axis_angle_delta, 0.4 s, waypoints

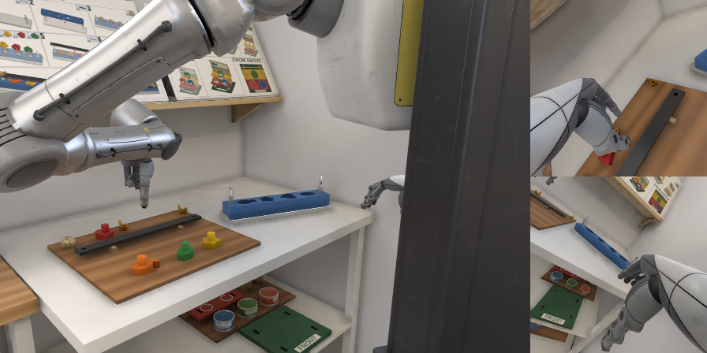R 357 -159 62, 31 12 -94, 88 33 34, 104, tips 9 -10 133, 25 112 135, 7 113 135, -11 113 131. L 524 409 101, 3 -1 -100, -100 -9 -3, 24, tips 14 -23 134, 17 -78 135, 7 -47 81, -11 -44 71. Base. Camera -485 400 415, 93 -27 -25, -28 -96 2

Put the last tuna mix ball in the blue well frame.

right position: 0.0 0.0 0.0; rotation: -0.62 0.71 -0.34 0.1; index: 0.0 0.0 0.0; middle: 0.0 0.0 0.0; ring: 0.0 0.0 0.0
left position: -4.0 15.4 -2.7; rotation: 0.45 0.47 0.76 0.7; gripper: 2.3; thumb: 0.0 0.0 0.0; index: 0.0 0.0 0.0; middle: 0.0 0.1 0.0; ring: 0.0 0.1 0.0
base: 0.0 0.0 0.0
